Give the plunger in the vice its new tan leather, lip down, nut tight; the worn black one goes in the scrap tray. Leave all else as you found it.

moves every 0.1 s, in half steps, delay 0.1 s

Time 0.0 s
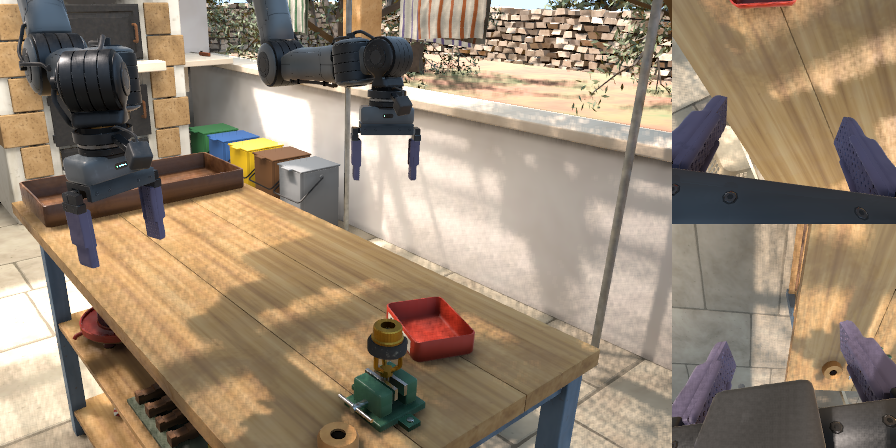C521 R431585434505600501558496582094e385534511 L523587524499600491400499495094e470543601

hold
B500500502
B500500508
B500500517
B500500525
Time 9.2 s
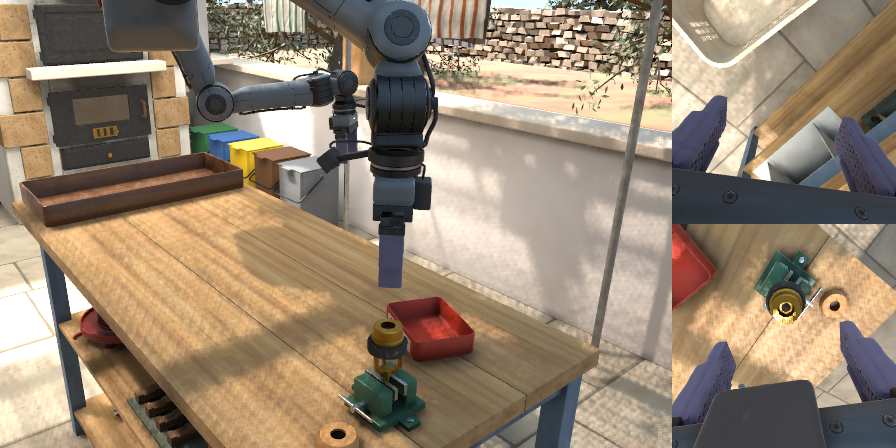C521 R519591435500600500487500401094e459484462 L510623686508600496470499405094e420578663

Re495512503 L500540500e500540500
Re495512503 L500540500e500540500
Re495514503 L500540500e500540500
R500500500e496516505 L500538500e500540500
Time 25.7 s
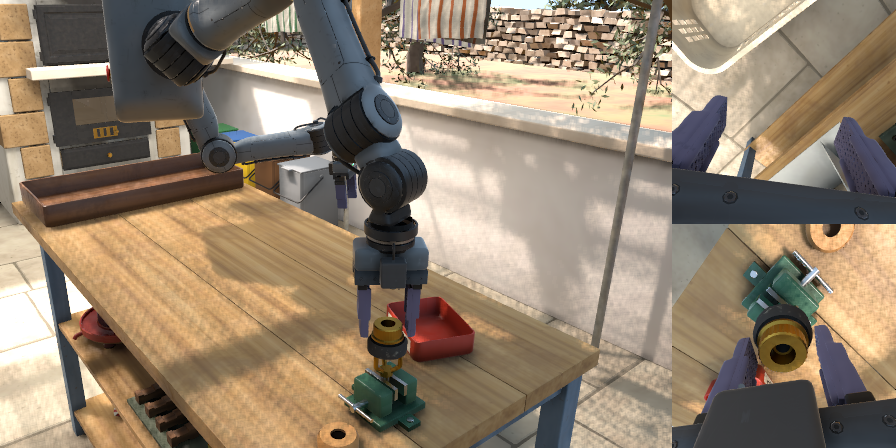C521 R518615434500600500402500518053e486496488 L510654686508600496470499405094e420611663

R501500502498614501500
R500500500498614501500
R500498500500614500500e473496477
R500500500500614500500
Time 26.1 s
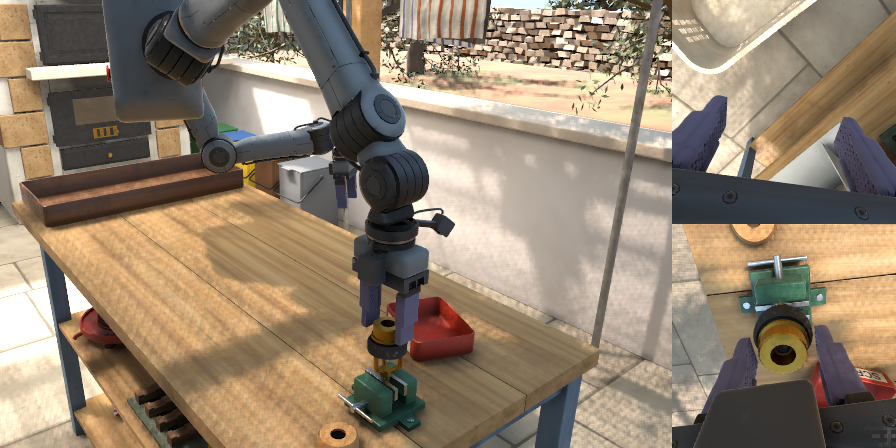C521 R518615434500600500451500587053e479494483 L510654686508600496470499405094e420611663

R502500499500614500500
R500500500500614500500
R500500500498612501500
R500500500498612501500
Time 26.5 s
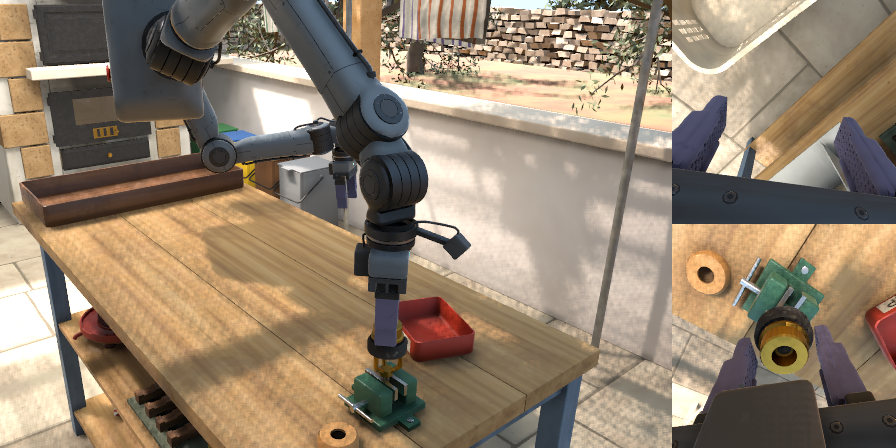C521 R518615434500600500535500594053e472495476 L510654686508600496470499405094e420611663

R500500500500614500500
R500500500500614500500
R500500500498614501500
R500500500498614501500
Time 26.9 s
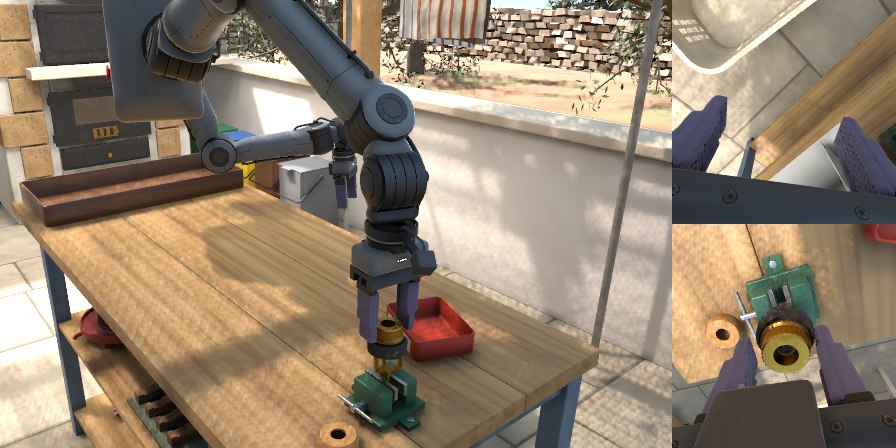C521 R518615434500600500594500534053e465499470 L510654686508600496470499405094e420611663

R500500500500614500500e480522480
R500500500500614500500
R500500500500614500500
R500500500500614500500
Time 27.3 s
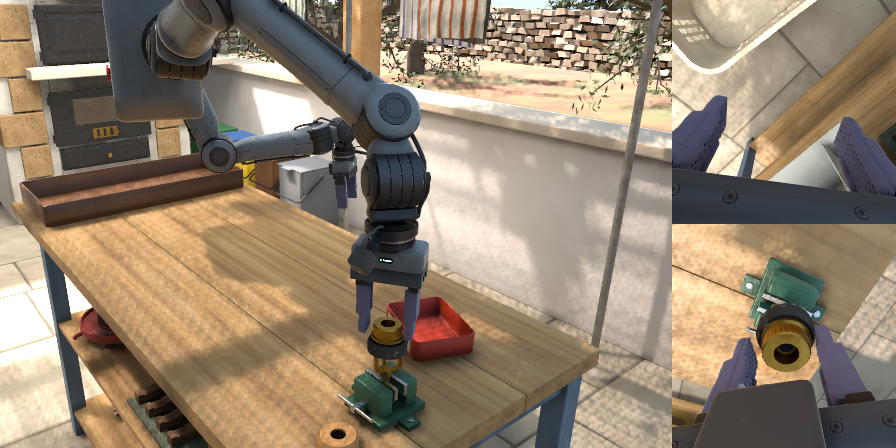C521 R518615434500600500591500459053e462503467 L510654686508600496470499405094e420611663

R500502500498614501500
R500502500498614501500
R500500500500612500500
R500500500500614500500
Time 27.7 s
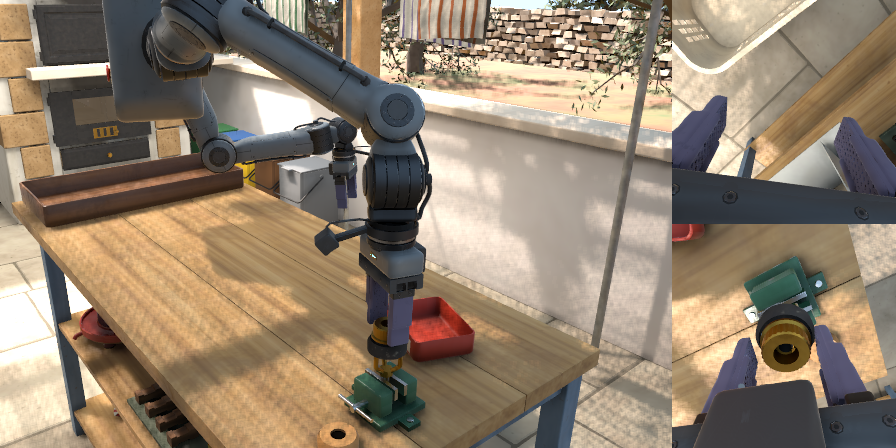C521 R518615434500600500517500401053e457511462 L510654686508600496470499405094e420611663

R500500500500614500500
R500500500500614500500
R500500500500614500500
R500502500500614500500
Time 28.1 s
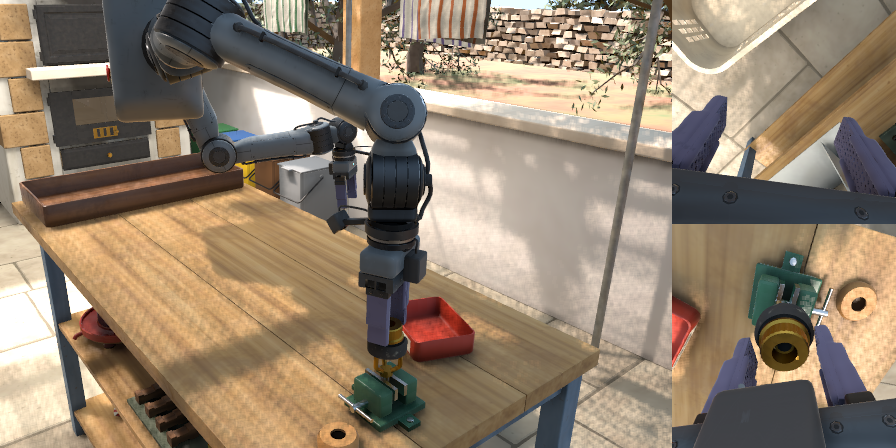C521 R518615434500600500436500424053e455516461 L510654686508600496470499405094e420611663

R500500500500606500460
R500500500500566500460
R500500500500522500460
hold
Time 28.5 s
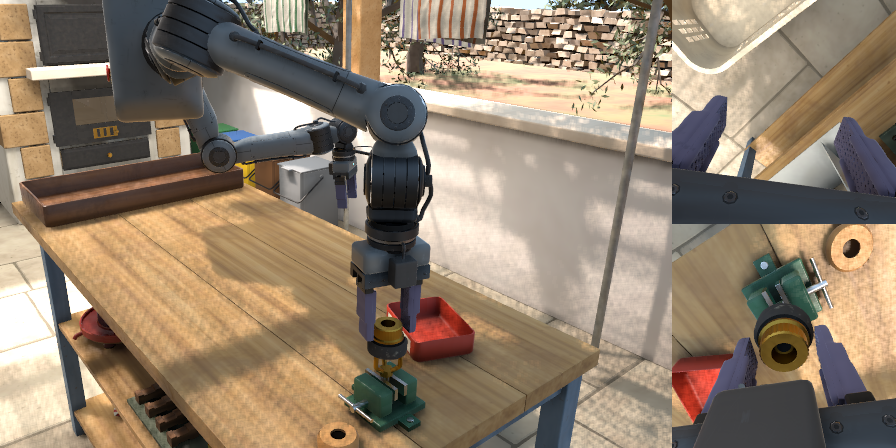C521 R518615434500600500406500465049e454518460 L510654686508600496470499405094e420611663

R500500500500500500460
R499500498500500500461
hold
hold
R500500500500452500500
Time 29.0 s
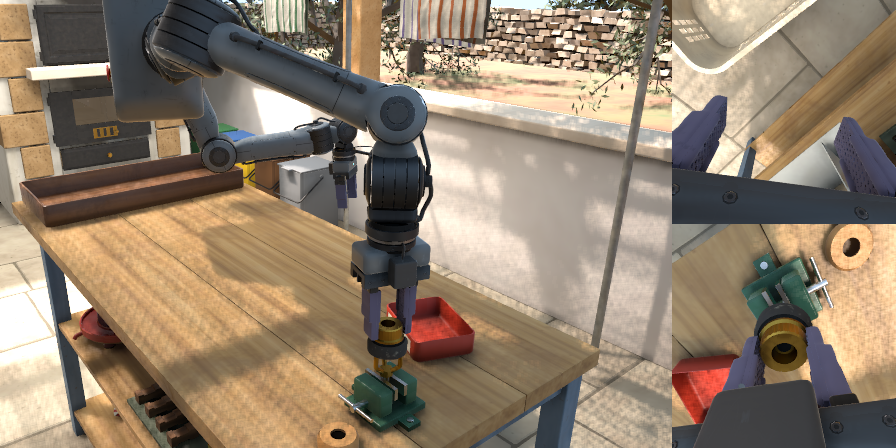C521 R518615434500600500406500465039e454518460 L510654686508600496470499405094e420611663

R500498500500404500500
R500498500500386500500e507476507
R500498500500386500500
R500498500500386500500
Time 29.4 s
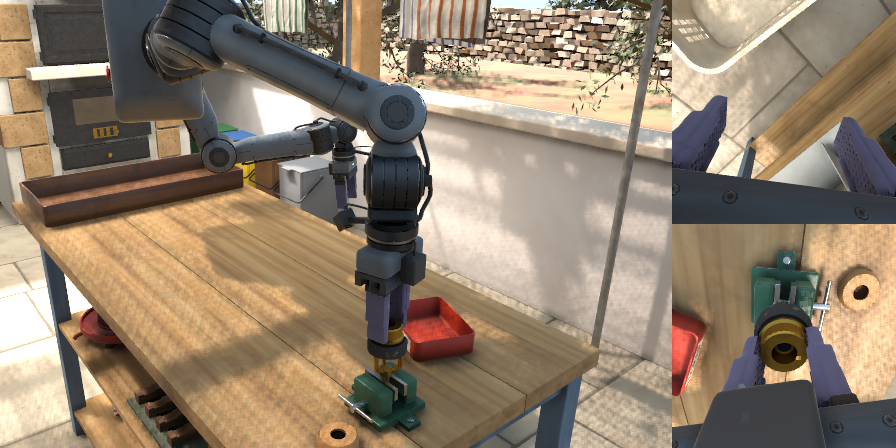C521 R518615434500600500459500409039e456514461 L510655686508600496470499405094e420611663

R500498500500384500500
R500498500500384500500
R501498502500386500500
R501498502500386500500
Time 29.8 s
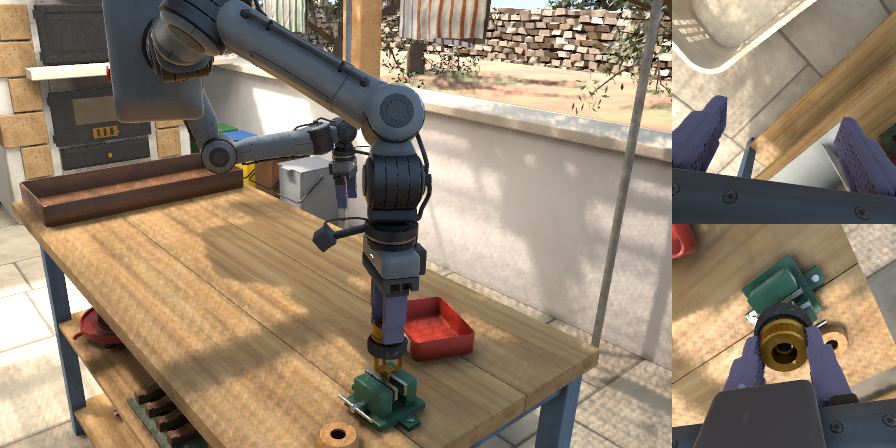C521 R518615434500600500544500410039e458509463 L510654686508600496470499405094e420611663

R499498503500386500500
R499498503501386502500e523466521
R499500503501386502500
R499500503501384502500
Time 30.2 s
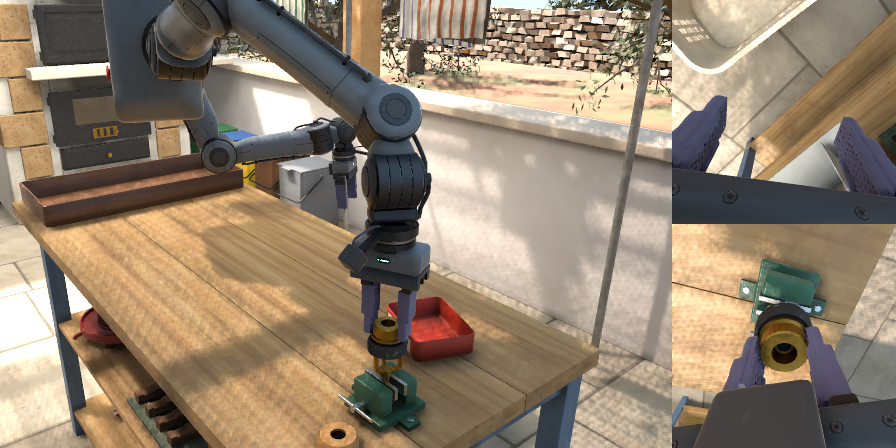C521 R518615434500600500597500476039e462503467 L510654686508600496470499405094e420611663

R498500504501384502500
R498500504501386502500
R498500504501386502500
R498500504501386502500
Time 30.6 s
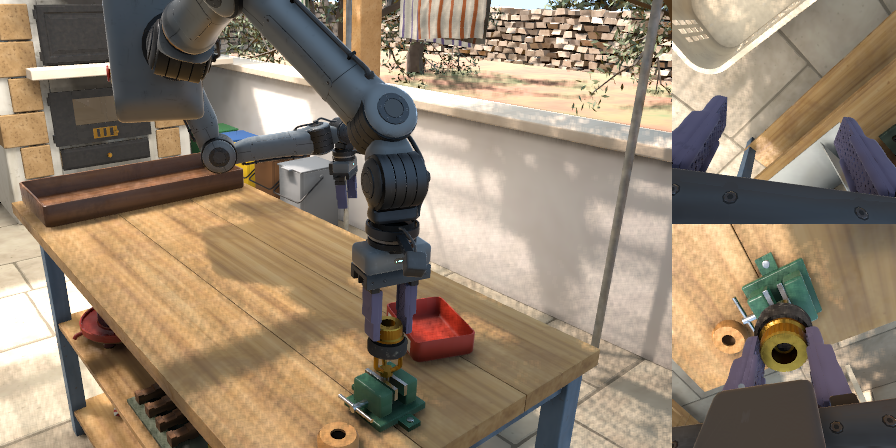C521 R518615434500600500581500559039e467498472 L510655686508600496470499405094e420611663

R496500505501386502500
R495500503501386502500e533482533
R495500503501386502500
R495500503500386500500
